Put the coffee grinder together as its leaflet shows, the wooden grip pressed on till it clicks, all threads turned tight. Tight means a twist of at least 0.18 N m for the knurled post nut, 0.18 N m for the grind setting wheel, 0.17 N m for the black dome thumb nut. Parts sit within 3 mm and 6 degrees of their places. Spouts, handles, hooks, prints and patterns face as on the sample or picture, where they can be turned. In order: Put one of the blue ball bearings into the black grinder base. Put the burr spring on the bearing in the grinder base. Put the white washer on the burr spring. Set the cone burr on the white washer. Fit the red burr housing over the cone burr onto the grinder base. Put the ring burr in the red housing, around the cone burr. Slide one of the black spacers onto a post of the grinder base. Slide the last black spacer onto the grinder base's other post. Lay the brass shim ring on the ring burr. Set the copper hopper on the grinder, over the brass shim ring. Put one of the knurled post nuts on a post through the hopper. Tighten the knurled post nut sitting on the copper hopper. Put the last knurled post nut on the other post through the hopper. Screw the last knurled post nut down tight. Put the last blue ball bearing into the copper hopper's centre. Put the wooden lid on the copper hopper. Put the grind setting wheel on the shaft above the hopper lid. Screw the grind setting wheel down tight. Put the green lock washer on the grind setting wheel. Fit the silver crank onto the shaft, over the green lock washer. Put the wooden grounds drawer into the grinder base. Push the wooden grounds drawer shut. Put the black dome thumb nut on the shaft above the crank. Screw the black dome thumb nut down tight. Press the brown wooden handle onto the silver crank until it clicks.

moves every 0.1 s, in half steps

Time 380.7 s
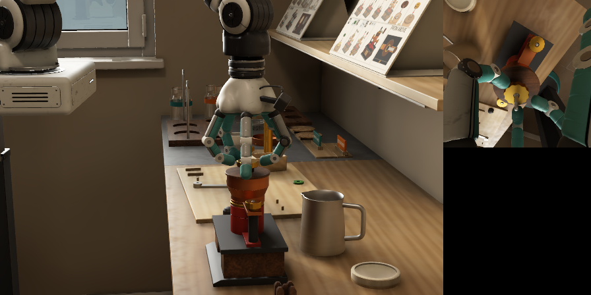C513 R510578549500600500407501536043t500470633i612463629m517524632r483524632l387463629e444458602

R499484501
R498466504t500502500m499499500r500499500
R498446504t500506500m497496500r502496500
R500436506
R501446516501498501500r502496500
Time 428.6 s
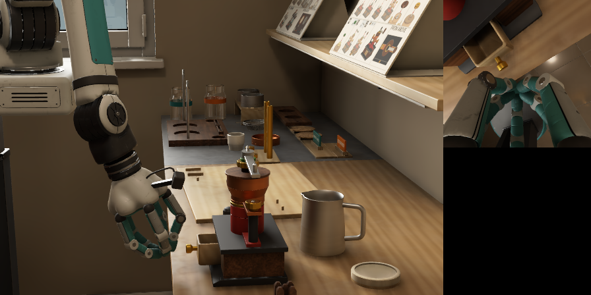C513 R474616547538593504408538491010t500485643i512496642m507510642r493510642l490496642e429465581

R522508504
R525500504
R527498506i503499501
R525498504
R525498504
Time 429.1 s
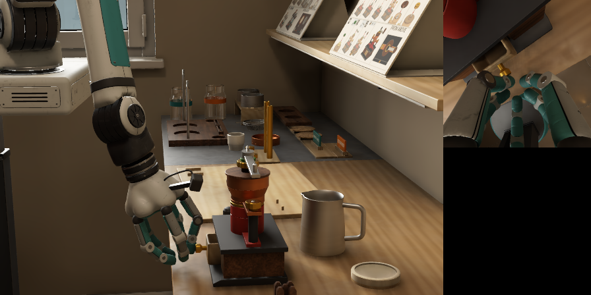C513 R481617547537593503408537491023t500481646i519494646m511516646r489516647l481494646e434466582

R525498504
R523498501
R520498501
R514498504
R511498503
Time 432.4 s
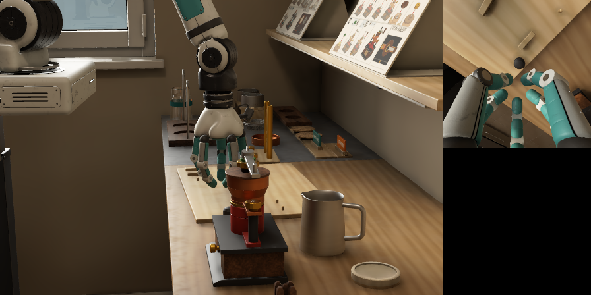C513 R500601611501600500495500400031t500476646i522493646m514519647r486519647l478493647e447451625

R530504524500486503500
R515500511
hold
R499498499501500499500
hold
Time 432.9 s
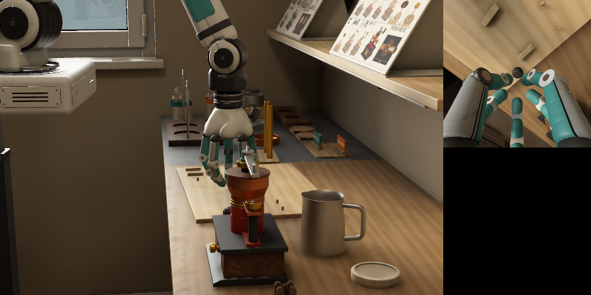C513 R503602614500600500500500400031t500476646i522493646m514519647r486519647l478493647e450453627

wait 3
R497500497
hold
hold
R499498499
hold
hold
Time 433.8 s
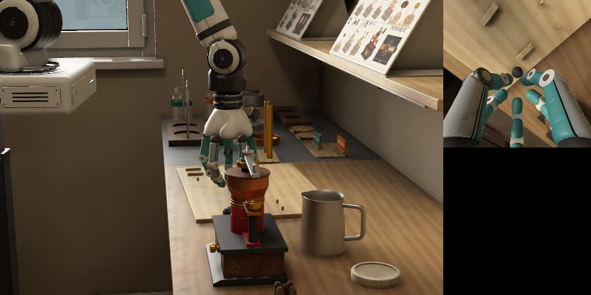C513 R503602613500600500499500400031t500476646i522493646m514519647r486519647l478493647e450453627

R499518499
R497540497
R497558497
R499564499
R497552500
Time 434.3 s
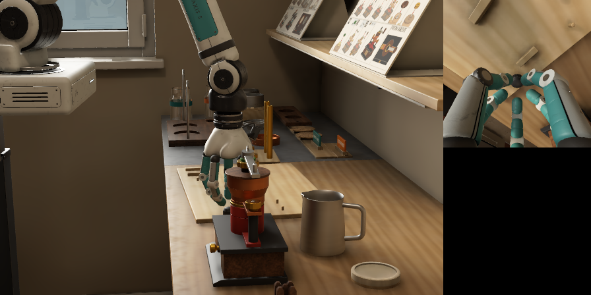C513 R503614613500600500499500400031t500476646i522493646m514519647r486519647l478493647e458460624

R497532500
R497514500
hold
hold
Rt500501500i499500500m499499500r501499500l501500500
Rt500504500i495501500m497496500r503496500l504501500
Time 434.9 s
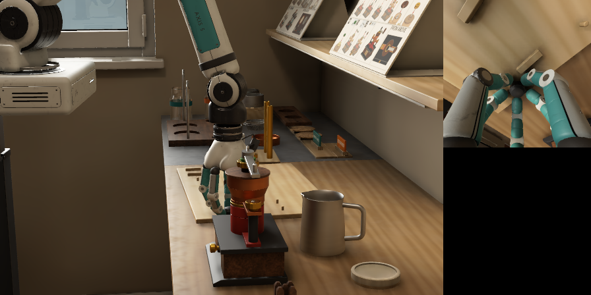C513 R503618613500600500499500400030t500477646i522493647m513518647r487519646l478493646e461463624

Rt500504500
Rt500504500i495502500m497496500r503496500l504502500
Rt500504500i495502500m497496500r503496500l505502500
Rt500504500i500501500m500499500r500500499l501500500
Rt500502499i496502498m498497498r503497498l504501498
Rt500504497i491503495m495492495r505492495l508503495
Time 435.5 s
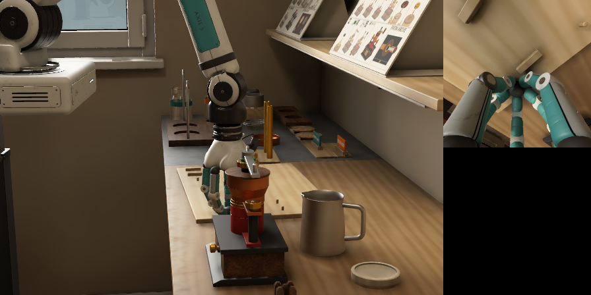C513 R503618613500600500499500400021t500482647i518494647m511515647r489516647l482494647e461463624

Rt500507495i487504492m492489492r508488493l512504493
Rm492489493
Rr507490494
Ri488505494m493490494
hold
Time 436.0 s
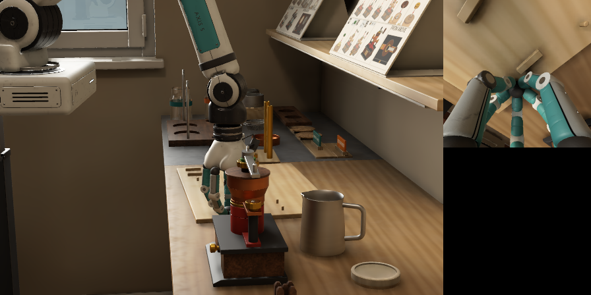C513 R503618613500600500499500400019t500482645i517494646m510514646r490515646l483494646e461463624

hold
R499480496500498500500
R499460493500492500500
R499442484500472500500
R501436475500450500500
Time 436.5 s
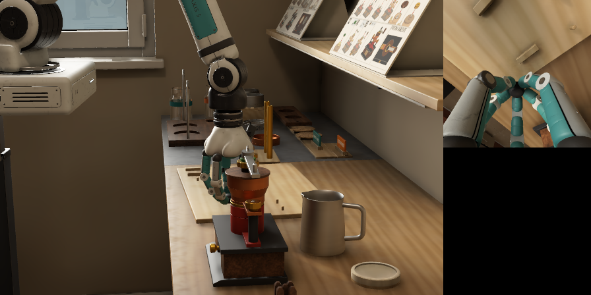C513 R503609611500600500515500401019t500482645i517494646m510514646r490515646l483494646e456458624

R502438469500440500500
R503446468500436500500
R505452469499434501500
R502458469499432501500
R502462469500432500500
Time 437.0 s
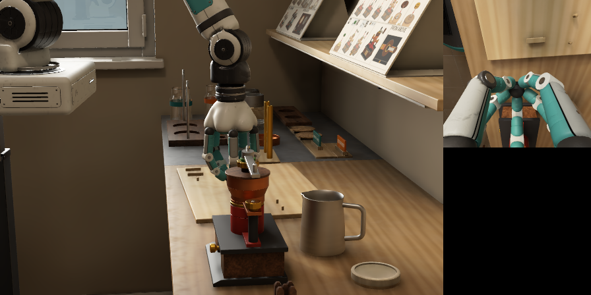C513 R504596602500600500570500429019t500482645i517494646m510514646r490515646l483494646e447452623

R502464469500434500500
R503464470500434500500l511505494
R502466469499434501500
R502468469499434501500
R503470470500434500500
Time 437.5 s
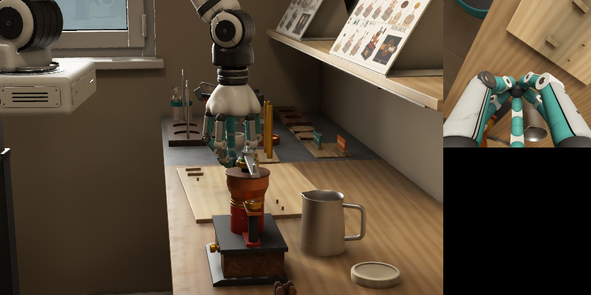C513 R505587594500600500599500484019t500482645i517494646m510514646r490515646l483494646e442449621

R502472469500434500500
R502472469500434500500
R502472469500434500500
R502472469499434501500
R502474469499434501500
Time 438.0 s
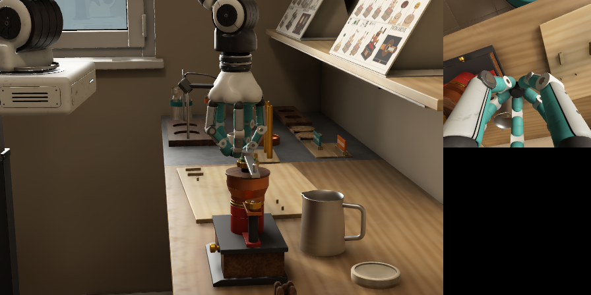C513 R506579585499600500589501546019t500482645i517494646m510514646r490515646l483494646e440448619

R502474469500434500500
R503474468500432500500
R502474466500432500500
R501476465500434500500
R503474465499434499500
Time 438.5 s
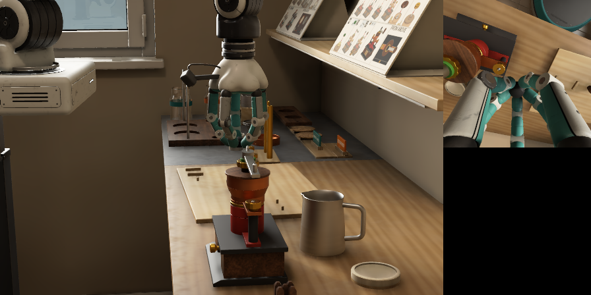C513 R507573576500600500544500590019t500482645i517494646m510514646r490515646l483494646e438447617

R502474463499434499500
R502474460500434500500
R504476459499434501500
R504476456499434501500
R504474453500434500500i488505493m494490494r507489494l510506494
